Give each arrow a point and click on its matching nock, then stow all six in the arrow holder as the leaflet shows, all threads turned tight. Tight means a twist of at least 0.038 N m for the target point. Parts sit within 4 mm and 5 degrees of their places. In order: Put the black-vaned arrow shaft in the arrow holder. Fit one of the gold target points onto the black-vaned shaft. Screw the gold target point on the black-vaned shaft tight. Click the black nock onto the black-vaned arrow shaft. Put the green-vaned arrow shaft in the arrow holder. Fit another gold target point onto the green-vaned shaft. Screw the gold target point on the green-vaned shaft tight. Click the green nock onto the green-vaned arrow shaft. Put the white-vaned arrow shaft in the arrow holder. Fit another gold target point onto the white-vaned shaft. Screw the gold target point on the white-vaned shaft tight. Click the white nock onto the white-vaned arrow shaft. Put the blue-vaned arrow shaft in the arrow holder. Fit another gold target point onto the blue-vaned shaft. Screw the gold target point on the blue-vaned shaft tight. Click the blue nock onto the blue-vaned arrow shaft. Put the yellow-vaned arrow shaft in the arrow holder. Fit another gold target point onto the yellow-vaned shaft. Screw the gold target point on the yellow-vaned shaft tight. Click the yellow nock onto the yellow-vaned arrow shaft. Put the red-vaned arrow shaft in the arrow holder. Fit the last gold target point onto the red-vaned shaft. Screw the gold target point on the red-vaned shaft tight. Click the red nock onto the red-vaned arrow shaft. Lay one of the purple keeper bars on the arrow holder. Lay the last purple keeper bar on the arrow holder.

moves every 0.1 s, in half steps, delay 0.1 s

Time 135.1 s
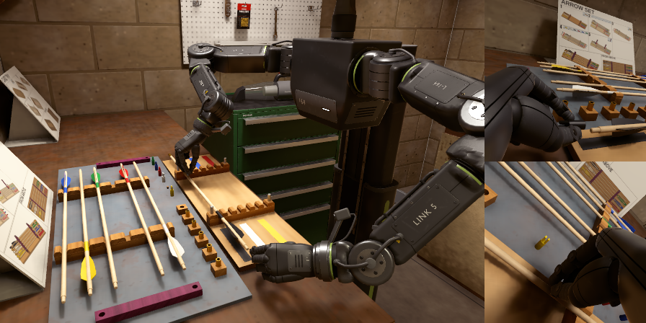C522 R463598478500600500410500457000t513535604i520542605m505542605r491535551l482534546e467528558 L509600386448548571586526545000t513470605i513451605m505463557r491466552l482467547e602535381

hold
hold
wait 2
R499500504 L501498504
R497500507 L499498506
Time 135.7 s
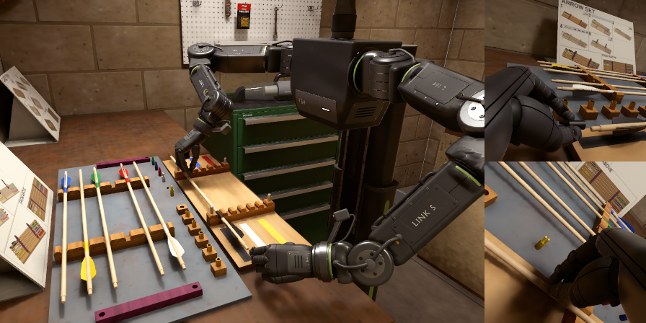C522 R463597478500600500410500457000t513535604i520542605m505542605r491535551l482534546e467528558 L509600386448548571586526545000t513470605i513451605m505463557r491466552l482467547e601535381

hold
hold
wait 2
R500504502
R500514502
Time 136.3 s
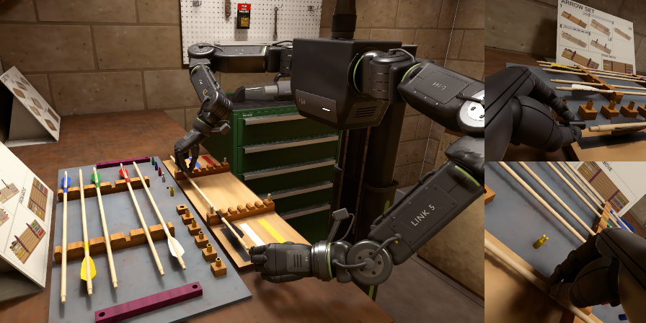C522 R463598479500600500410500457000t513535604i520542605m505542605r491535551l482534546e467528559 L509600386448548571586526545000t513470605i513451605m505463557r491466552l482467547e601535381

R498522502
R498524502
R500522502
R503522504t500506498i499497499 Lt502496499r500500499
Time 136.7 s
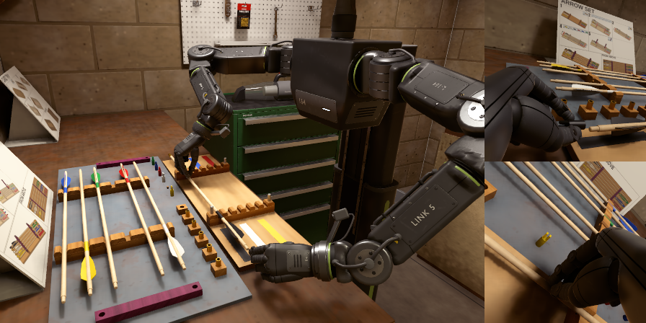C522 R462600479500600500410500457000t513535604i520542605m505541604r491535551l482534546e467530559 L509600386448548571586526545000t513470605i513451605m505463557r491466552l482467547e601535381

R503524504t501513495i498494498m499496499
R503526504t501507497i498493497m500498500
hold
R501528506i499494498
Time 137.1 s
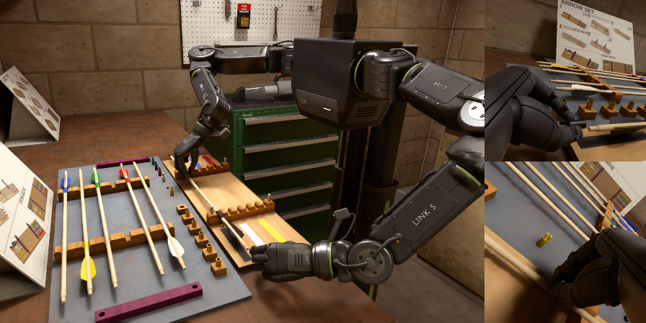C522 R462600478499600500410499457000t512535604i520540605m505540603r491535551l482534546e467530558 L510600386448548571585526545000t514470605i513451605m505463557r491466551l482467547e601535381

hold
R503528506
Lt499496498l500499499
hold
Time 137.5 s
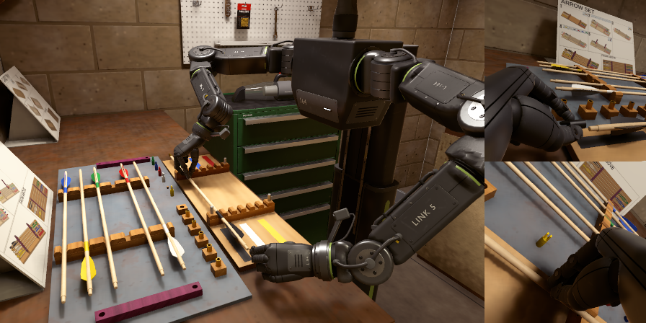C522 R462601478499600500410499457000t512534604i521538604m505540602r491535551l482534546e467531558 L510600386448548571585526545000t514470605i513451605m505463557r491466551l482467547e601535381

hold
hold
L495506505
L491512508
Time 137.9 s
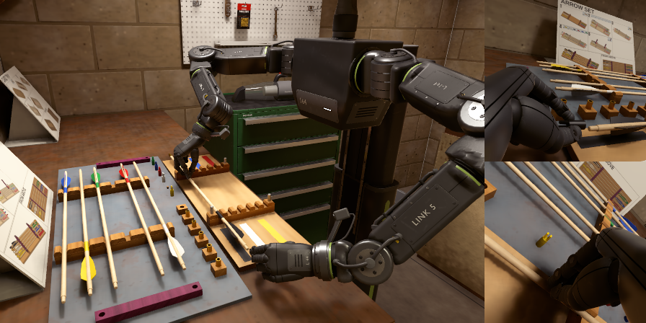C522 R462601478499600500410499457000t512533604i521538604m505540602r491535551l482534546e467531558 L510600386448548571585526545000t513470604i513451605m505463557r491466551l482466546e601535381

L491514508
L491510508
L495506505e502508502
hold
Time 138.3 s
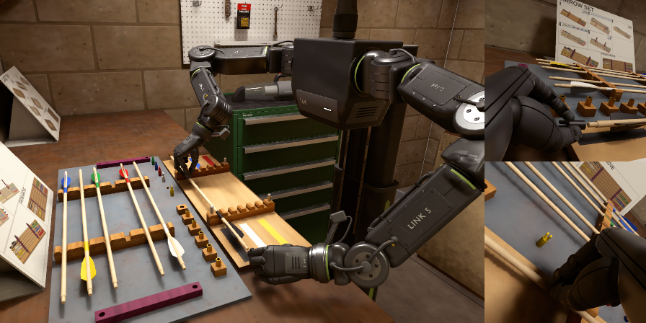C522 R462601478499600500410499457000t512533604i521538604m505540602r491535551l482534546e467531558 L509602387448548571585526545000t513470604i513451605m505463557r491466551l482466546e599536381

hold
hold
hold
hold
hold
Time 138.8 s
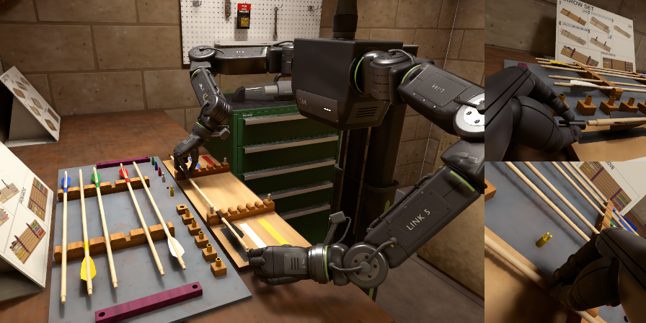C522 R462601478499600500410499457000t512533604i521538604m505540602r491535551l482534546e467531558 L508603388448548571585526545000t513470604i513451605m505463557r491466551l482466546e600537381

L496500501
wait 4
L498500500502500500500
hold
L498500502504502501500
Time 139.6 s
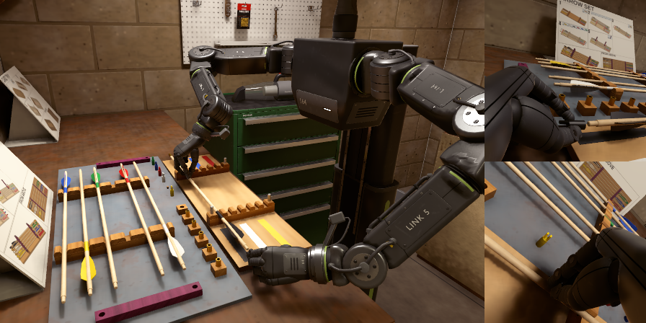C522 R462601478499600500410499457000t512533604i521538604m505540602r491535551l482534546e467531558 L508603388448548571585526545000t513470604i513451605m505463557r491466551l482466546e599537381

hold
L497498505
L495498507
L495500507
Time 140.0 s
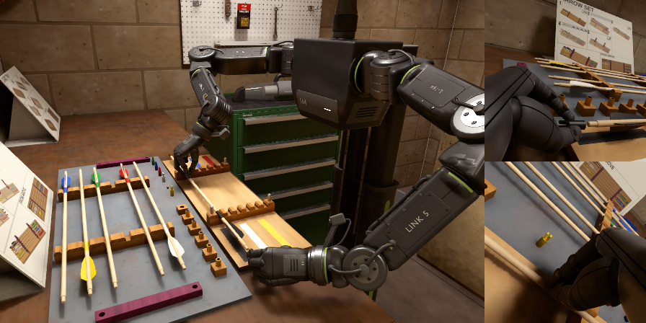C522 R462601478499600500410499457000t512533604i521538604m505540602r491535551l482534546e467531558 L508603388448546572586526545000t513470604i513451605m505463557r491466551l482466546e599538381

L493500507
L493502507
L493502507
L493502505
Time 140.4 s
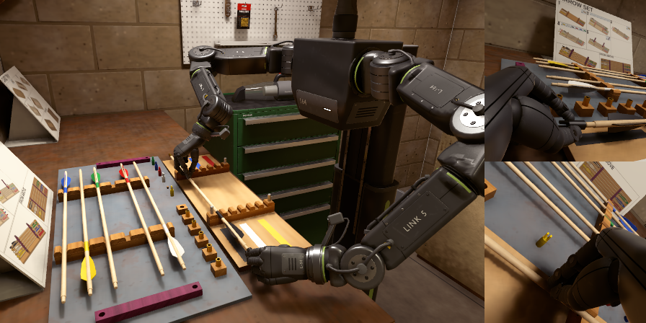C522 R462601478499600500410499457000t512533604i521538604m505540602r491535551l482534546e467531558 L507603389448546572586526545000t513470604i513451605m505463557r491466551l482466546e598538381

L493502505
L493502505
L493502505
L495500507
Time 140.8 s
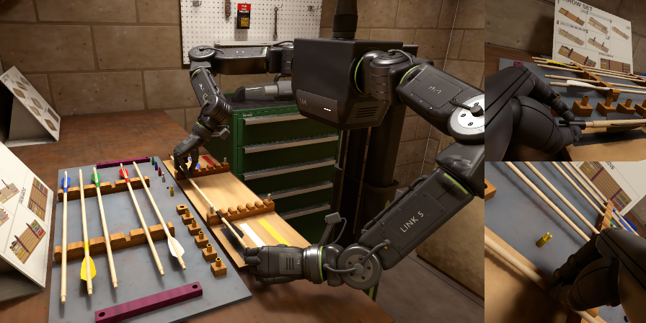C522 R462601478499600500410499457000t512533604i521538604m505540602r491535551l482534546e467531558 L506603389448546572586526545000t513470604i513451605m505463557r491466551l482466546e598538381

hold
hold
L498500502
hold
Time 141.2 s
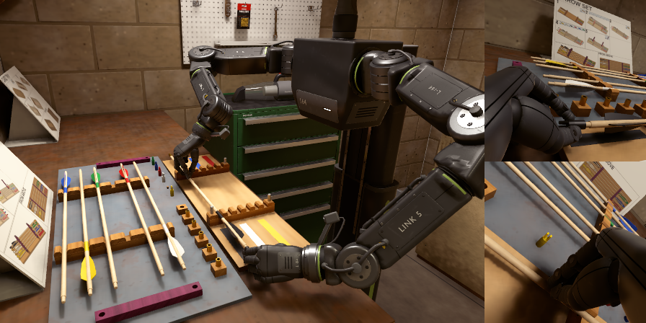C522 R462601478499600500410499457000t512533604i521538604m505540602r491535551l482534546e467531558 L506603390448546572586526545000t513470604i513451605m505463557r491466551l482466546e597538381

hold
L497500505t500495499i501507498m500500499
L497500507t500494499m500500498r500499499l500500499
L496500509r500499498
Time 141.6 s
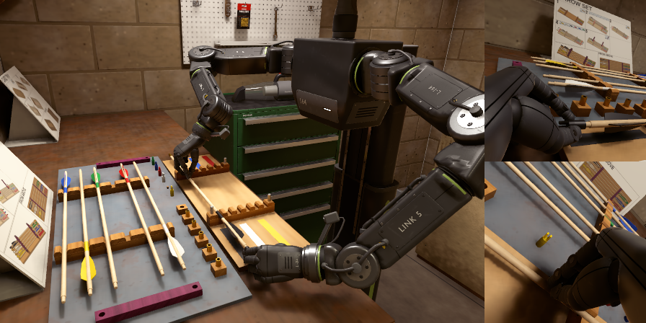C522 R462601478499600500410499457000t512533604i521538604m505540602r491535551l482534546e467531558 L506603390448546572586526545000t513470604i513451605m505463557r491466551l482466546e597538381

L496498509t501493498m500499498
Ll501500499
Lt501495498i501505498m500500499
L498500502t500498500i500502500m500501500l500499500
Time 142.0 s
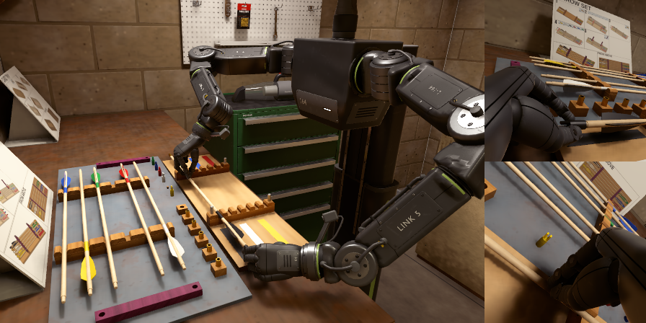C522 R462601478499600500410499457000t512533604i521538604m505540602r491535551l482534546e467531558 L506603391448546572586526545000t513470604i513452605m505462555r491465549l482466545e598538381

Lt500501500i500499500m500501501l499500501
Lt500501500i500499500
Lt500502500i500498500
L498500502t500502500i500498500
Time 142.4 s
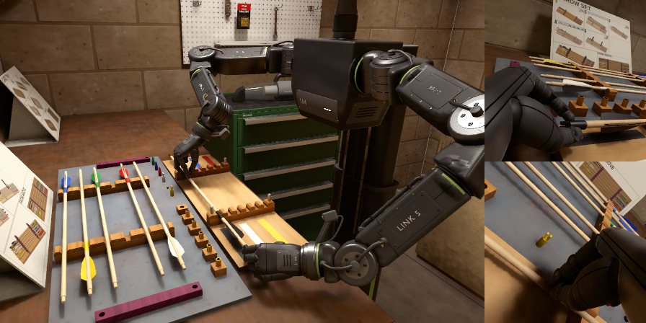C522 R462601478499600500410499457000t512533604i521538604m505540602r491535551l482534546e467531558 L506603391448546572586526545002t513471605i513451605m505463556r491465549l481466545e598538381

hold
Lm500500502r500501502l501500501
Li500499500r500502503
Lr500502503
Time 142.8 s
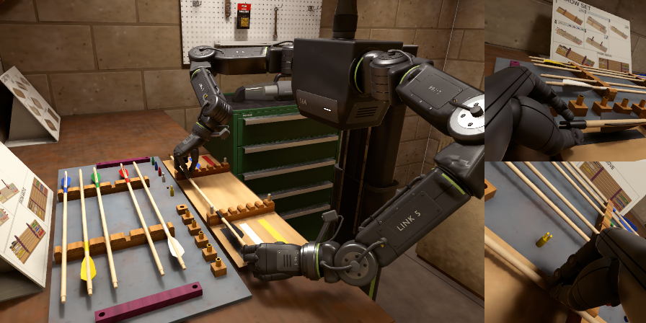C522 R462601478499600500410499457000t512533604i521538604m505540602r491535551l482534546e467531558 L506603391448546572586526545005t513473605i513449605m505463557r491465550l481466546e598538381

Lm500500502r500501503l500500501
Li499499500l500500501
Lm500500502r500500502l500500501
L498498502m500500502l500500501
L498496500r500500501l500500501
L501490496m500500502r500499501l501501503
L506486487r500499501
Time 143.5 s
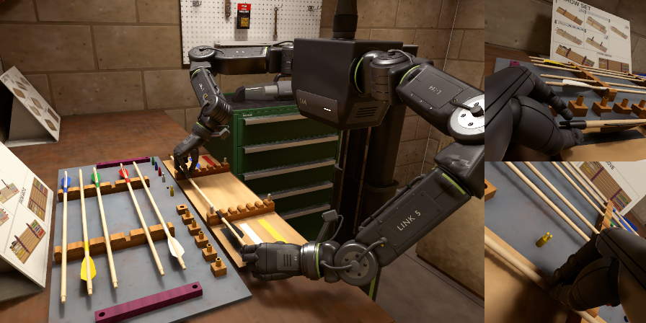C522 R462601478499600500410499457000t512533604i521538604m505540602r491535551l482534546e467531558 L506603391448546572586526545005t513473605i513447605m506464560r492467554l481466548e598538381

L512490475m500500502l500500501
L516498466t499497500i500503500l500501500
L513506471t500495500i501505500
L507510482t500495500i501506500
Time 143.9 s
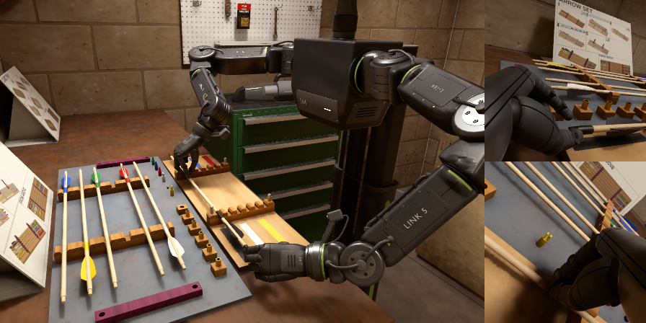C522 R462601478499600500410499457000t512533604i521538604m505540602r491535551l482534546e467531558 L508601388449546572586526545005t513473605i513448606m506464562r492466555l482467550e599537381

L501510494t500495500i501506500
Lt500495500i501506500
L497504505t500495500
L496502509t500496498i500505498m500500499l500499500
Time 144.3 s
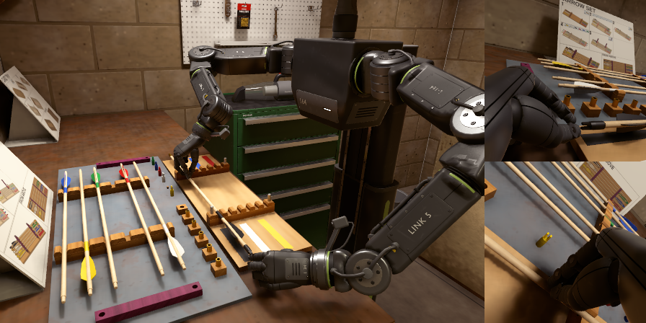C522 R462601478499600500410499457000t512533604i521538604m505540602r491535551l482534546e467531558 L509603385449546572586526545000t513467605i514455606m506464563r492466555l482468550e598538381

L494500511t500491497i501510497m500500497r500500498l501499498
L492500514t500494498i501507498
L492498514m500500497r500500497
L491498516m500500498l500500498
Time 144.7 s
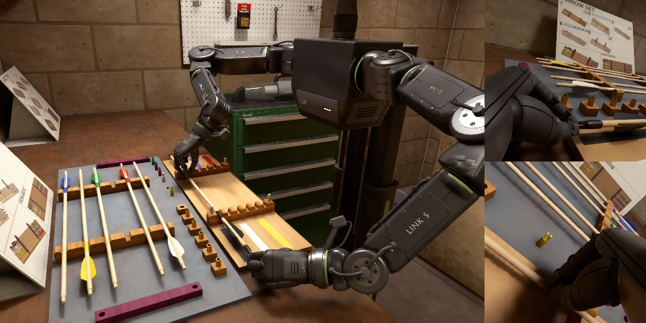C522 R462601478499600500410499457000t512533604i521538604m505540602r491535551l482534546e467531558 L508603386448546572586526545000t512465604i514457606m506464561r492466554l482467549e598538381

L491496516t501493498i501507498m500500498r500500498
L489496518i501506498m500500498r500499498
L490496520t502493498i501508497l500499499
L490496522m500500498r500499498l500499498
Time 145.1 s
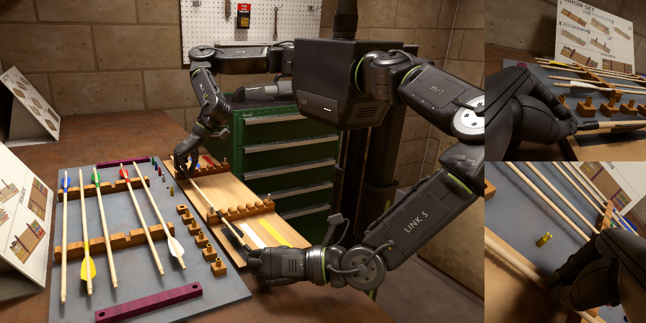C522 R462601478499600500410499457000t512533604i521538604m505540602r491535551l482534546e467531558 L507603387448546572586526545000t511462604i514458605m506463558r492466552l482467547e599538381

Lt506495499
Lt508496499m500499498r500499498
Lt507496499l500500499
hold
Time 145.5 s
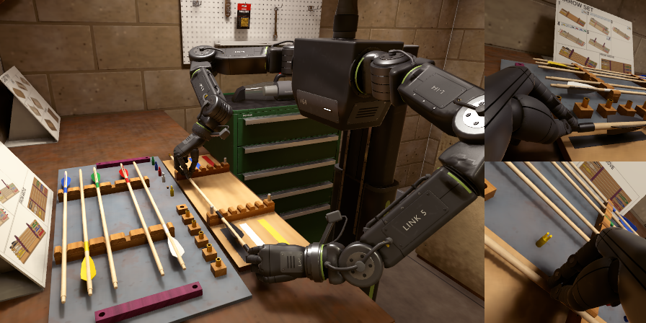C522 R462601478499600500410499457000t512533604i521538604m505540602r491535551l482534546e467531559 L507602389448547572585526545000t506460602i514460605m506463556r492465549l482466545e599538381

hold
L498500502
L503500493
L507500484
L509500482
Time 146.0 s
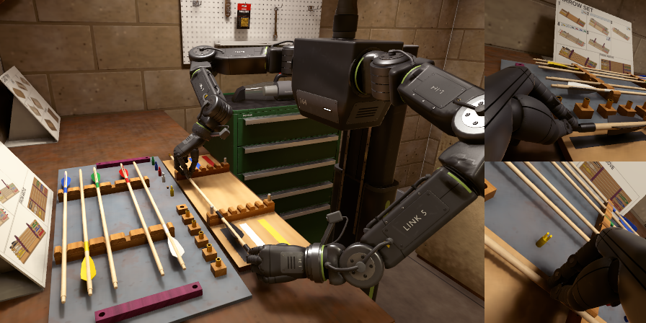C522 R462601478499600500410499457000t512533604i521538604m505540602r491535551l482534546e467531559 L507602388448546572586526545000t508460603i514460605m506462555r492464549l482466544e599538381

L509500482t505497499i501504498
R503526506 L506496487t504503502i500497501r500500501l500500501
R503514506 L495474493496498499500t504505502i499494502m500501502
R503498506i498497499l500500501 L482450501491498496500t504510502i498489502m500500505r500501504l500500503
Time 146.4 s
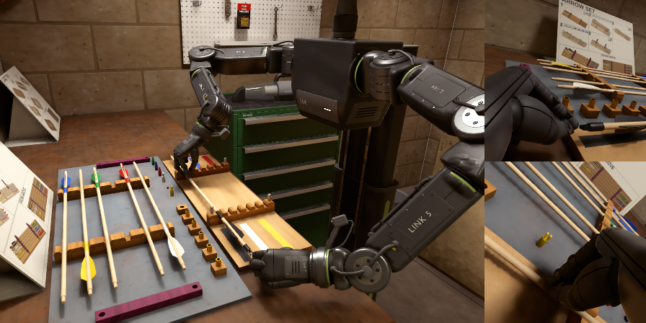C522 R462601478499600500410499457000t512533604i521538604m505540602r491535551l482534546e467531558 L508602385449546572586526545000t508461603i515461604m506462555r492464549l482466544e599538381

R496480503t501505499i499500500m500502502r500500501 L458430514482496489500t505513501i498487501r500502506l501502503
R487462498498500500500t500497500i500508501m500509502r500499503l501499502 L436426528475494484500i498488500m500500505l501501504
R471448489498500502500t500491500i500513501m501512501l501499503 L414442539468492480500i499494499m500501504
R456446482497500505500i500513501m500511501r500499503e500468492 L397466546463492478500
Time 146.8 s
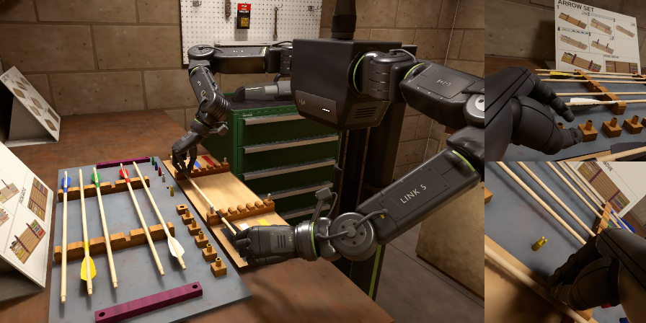C522 R461597478500600500410500457000t512533604i520542605m505545605r491534553l482533548e467529559 L501592387450557566586525544006t512473605i513448606m506463561r492466555l482467548e603534381

R438458471497500507500r500500502e499472482 L385484550461492479500l500500501
R424476465495500507500i500505499l500500501 L381496551459492479500
R418490465495500507500 L382498553461492479500
R418500465495500507500 L384500554461492477500
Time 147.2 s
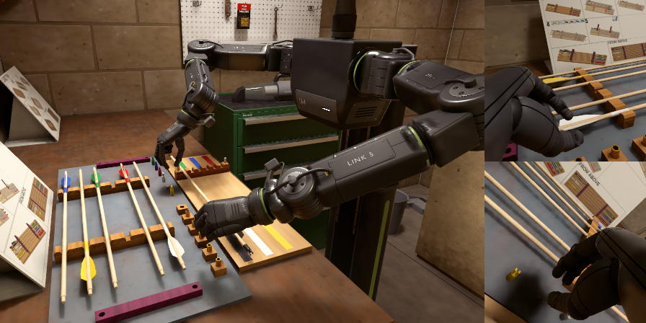C522 R450591473497600499410496457015t513526604i520553605m505554605r491534555l482533550e467525557 L482590394456575549587523543007t513475605i513447606m506464563r492466555l482467550e591530379

R418504467496500509500 L384500554461492477500
R418506465496500509500e497514462 L384502554459492477500e350470536
R416506465494500509500e500512457 L384502552459490477500e345470554
R418506465494500509500e501510451 L384502554461490477500
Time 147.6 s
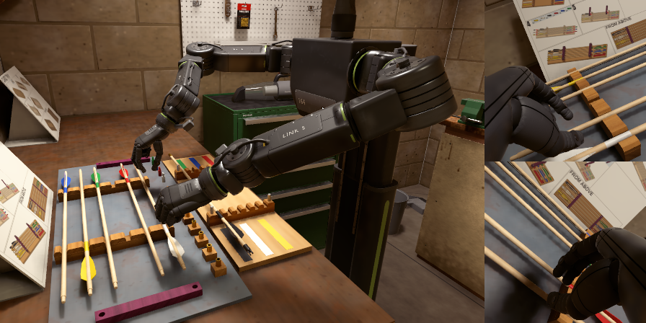C522 R436591466493600497410492457015t513525604i520553605m505554605r491534555l482533550e467527552 L463591402465589529588521542007t513475605i513447606m506464563r492466555l482467550e567524382

R418506465496500509500e503516451 L384502552461492479500e345478586
R418506465496500509500e504520446 L384502554461492479500e354492599
R418506465496500509500 L384504554461492479500e364518609
R424504465494500509500 L392504553464492480500e379530614
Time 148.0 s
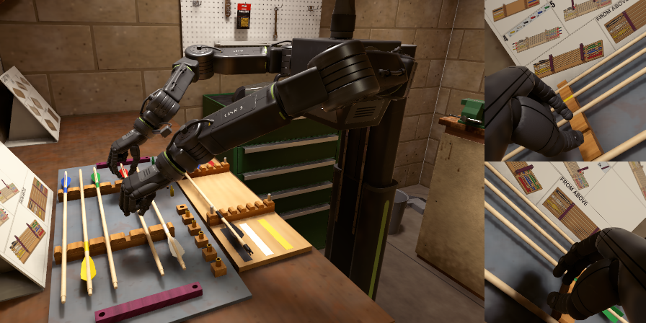C522 R422592460489599495410488457016t513525604i520553605m505554605r491534555l482533550e467528544 L443591409476597507589519542007t513475605i513447606m506464563r492466555l482467550e543520395

R447502475 L424504541475494484500e413528592
R473500487
hold
L501500504
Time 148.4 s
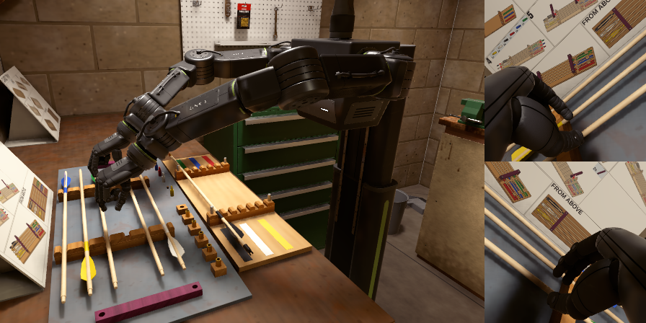C522 R412593456486599493411484458016t513525604i520553605m505554605r491534555l482533550e468531537 L431592414485599493589516542007t513475605i513447606m506464563r492466555l482467550e527523409

hold
hold
hold
hold
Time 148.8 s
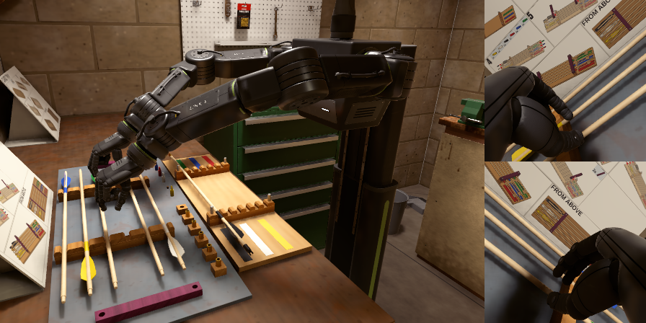C522 R413593456485599492411484458016t513525604i520553605m505554605r491534555l482533550e468531537 L431592414485599493589517542007t513475605i513447606m506464563r492466555l482467550e527523410

L506500501
hold
L506500501
hold
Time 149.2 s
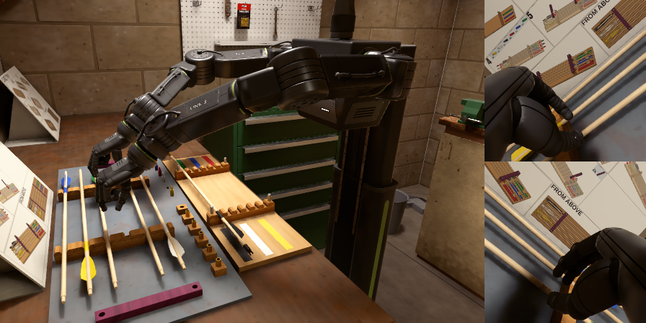C522 R413593456485599492411484458016t513525604i520553605m505554605r491534555l482533550e468531537 L431592415485599493589517542007t513475605i513447606m506464563r492466555l482467550e527523410

hold
R489516494500502502500 L491518496
R477532486 L480536490
R472544483 L475548488498502502500
R479542486 L480548490
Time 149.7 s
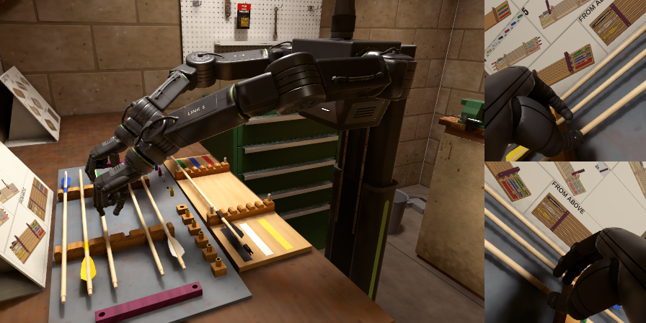C522 R411595455485599493411483458016t513525604i520553605m505554605r491534555l482533550e469533534 L430595414485599493589517542007t513475605i513447606m506464563r492466555l482467550e526526411

R489540494500500502500 L491542496
R498534498 L500534500e492540514
R502522502 L502522502e500534508
hold
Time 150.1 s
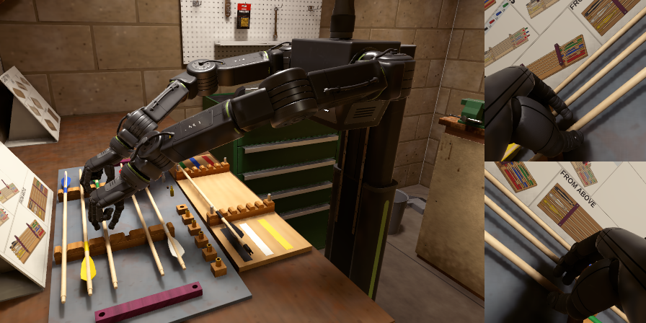C522 R408603453485599493411483458016t513525604i520553605m505554605r491534555l482533550e471539529 L427603413484598493589518541007t513475605i513447606m506464563r492466555l482467550e524532414

hold
L504500501
hold
hold
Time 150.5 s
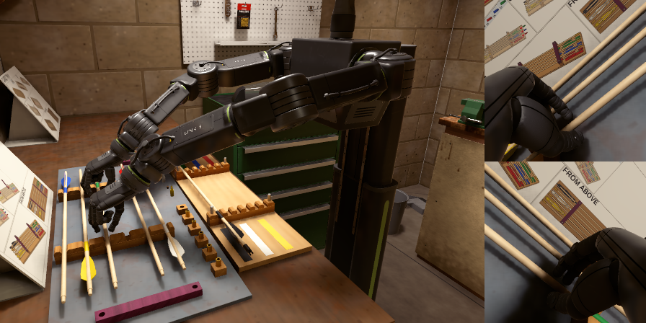C522 R408604453484599493411483458016t513525604i520553605m505554605r491534555l482533550e471540529 L427604412484598492589518541007t513475605i513447606m506464563r492466555l482467550e524535414

hold
hold
R504496501 L504496501
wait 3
Rt500502501i500499501m500497500 L504498501t500497500i500504500
Rt500504501i500496501m500495500 Lt500494500i501506500
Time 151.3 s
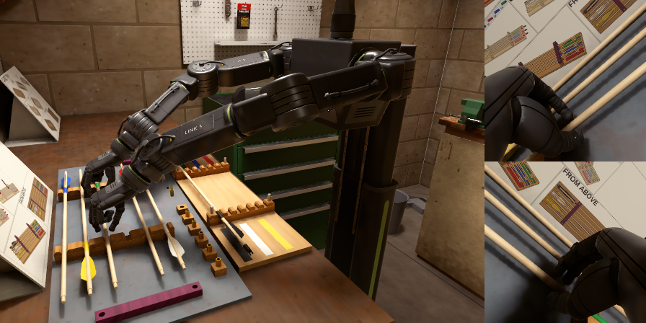C522 R408604453484598493411483458016t513525604i520553605m505554605r491534555l482533550e471539529 L427604412484598492589518541007t513475605i513447606m506464563r492466555l482467550e524535414

Rt500505500m500495500 Li501506500
Rt500506500i499493500m500494500 Lt500495500i501506500
Rt500506500i499493500m500494500
Rt500501500i500493500m500496500 Lt500496499i500505498m500500499r500500499
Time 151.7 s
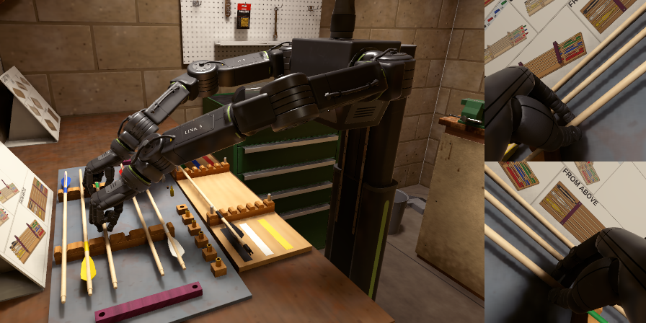C522 R408604453484599493411483458006t513530605i520548606m505548606r491534555l482533550e471539529 L427604412484598492589518541000t513470605i513452606m506464563r492466555l482467550e524535414

Rt500505498i500497498m500498498r500500499l500500499 Lm500500498r500500498l500500499
Rr500500498l500500498 Lm500500497l500500498
R504496501 L502494502i500503499r500499498
R504478501i499499499r500500498 L504478501
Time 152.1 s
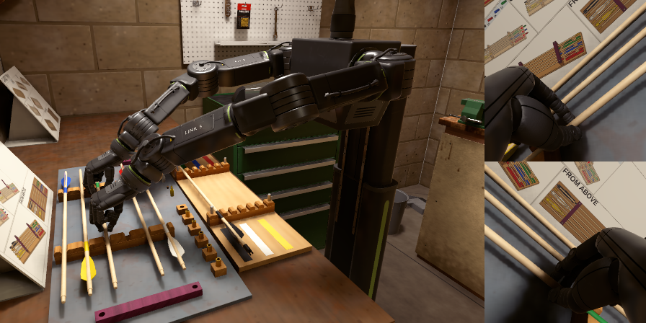C522 R408604453484599493411483458004t513529605i521546606m505547605r491534555l482533549e471539529 L427604412484598492589518541000t513470605i513453606m506464561r492466554l482467549e524535414

R505460503 L507458503
R515442505 L515442505
R528436509e489456530 L530434509
R554436516e486450543 L554436516
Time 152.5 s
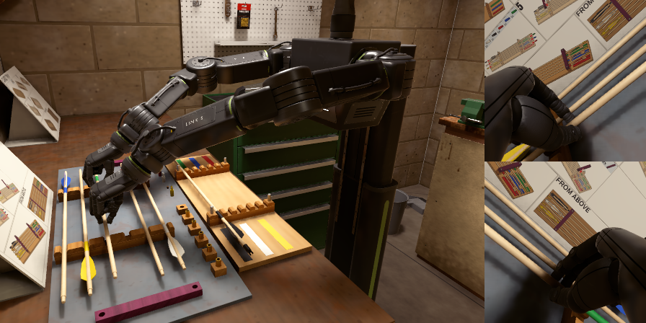C522 R409597453484598493411483458005t512530605i520547606m506547605r491534553l482533548e470537531 L428598413484598492589518541000t512470605i513453606m506464560r492465553l482467548e525531412

R575446522e485456550 L579444522
R599464528e488466557 L601462526502498500500e554450443
R611480530e490476555 L613480529
R618490533e495484548 L618492531502498498500
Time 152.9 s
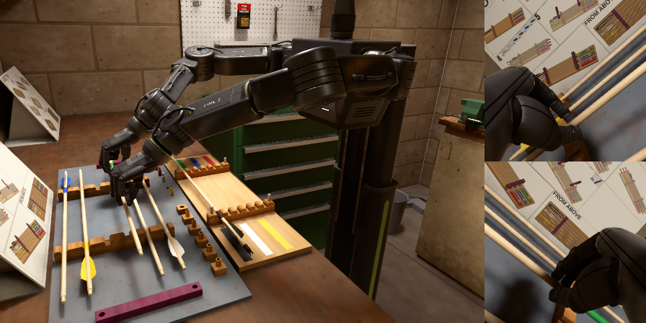C522 R421589456483598493411482458005t512530605i520547606m506547605r491534553l482533548e468529539 L441589416483598492589519542000t512470605i513453606m506464560r492465553l482467548e533522403

R612496532500498498500e496490535 L614500531
R580500524 L582500523
R543500512 L545500512
hold
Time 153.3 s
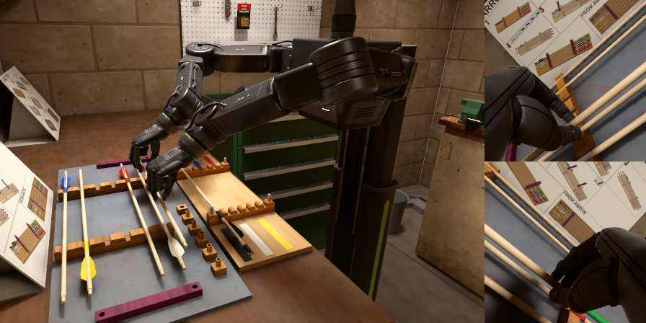C522 R437588461483598492411482458005t512530605i520547606m506547605r491534553l482533548e467526547 L456588420483598492589519542000t512470605i513453606m506464560r492465553l482467548e542518395

hold
R502500502
hold
Rt501504499r500501499l501500499 B496499500
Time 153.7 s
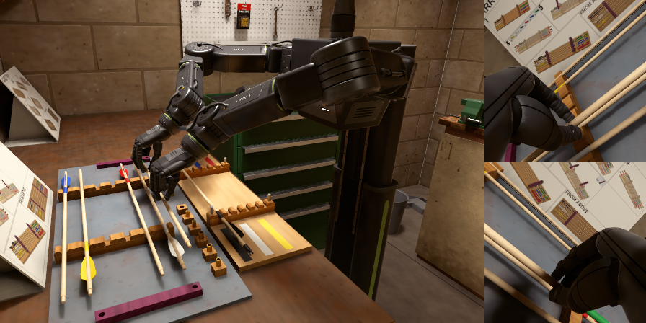C522 R438589461484598492411483458005t512530605i520547606m506547605r491534553l482533548e467526547 L458589420484598493589518542000t513470605i513453606m506464560r492465553l482467548e543518394

B485498500
B470496500
B456493500
B447492500
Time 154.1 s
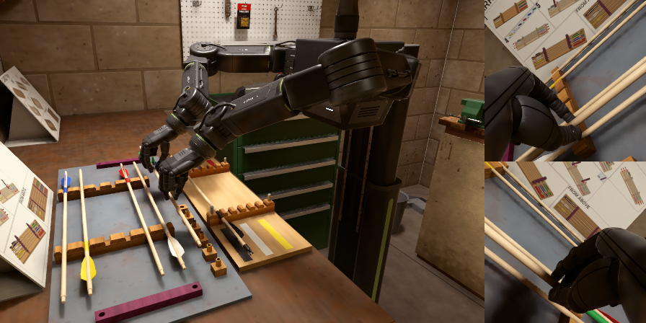C522 R444589465485599493411483457005t513530605i520547606m506547605r492534552l482533547e472526551 L464589424485599493589517543000t512470605i513453606m506464560r492465553l482467548e549518398

B445492500
B448492500
B457493500
B470495500
